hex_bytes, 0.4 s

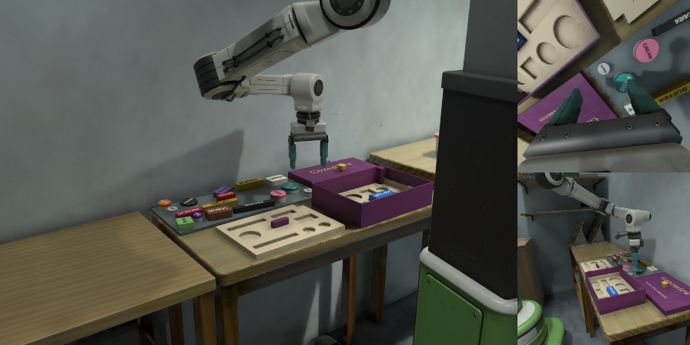R 136 434 1390, 1 100 0, -99 1 -15, 82. Base. Camera 535, -1 31 95, 100 2 0

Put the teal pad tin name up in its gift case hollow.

6DEA169207F87F18E9213800800800
